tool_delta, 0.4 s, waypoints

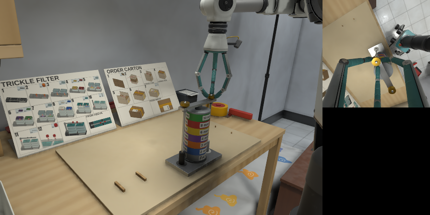R 181 225 792, 0 100 0, -26 0 -97, 29, tips 0 -21 199, 17 14 199, -14 14 199. Base. Camera 1301, 1 33 94, 100 -2 0

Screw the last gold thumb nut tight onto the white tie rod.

R534463443500500501518t500490500i509502500m488501500 B500500500
